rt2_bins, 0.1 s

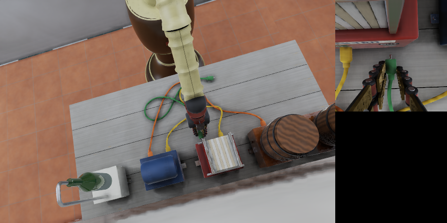R 745 -6 66, 21 -1 -98, -2 -100 0, 21. Base. Camera 943 -71 1119, -31 -5 -95, 26 96 -14

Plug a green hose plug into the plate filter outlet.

0 132 128 128 128 128 128 254 128 128 128
